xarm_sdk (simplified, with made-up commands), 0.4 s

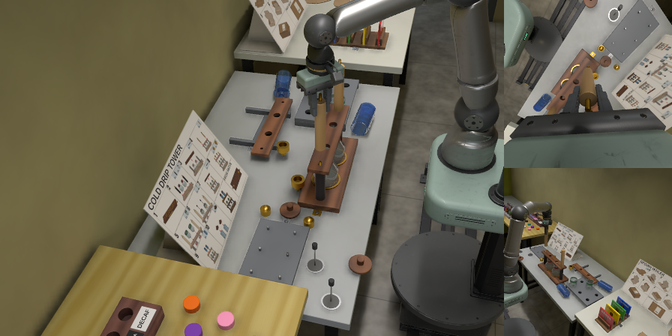R 435 207 352, 0 0 -100, 71 70 0, 28. Camera 178 1348 1217, 28 -69 -67, -95 -30 -8
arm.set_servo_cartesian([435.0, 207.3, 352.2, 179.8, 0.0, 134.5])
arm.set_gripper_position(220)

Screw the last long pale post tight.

arm.set_servo_cartesian([435.6, 208.2, 313.0, 179.8, 0.0, 134.8])
arm.set_gripper_position(3)
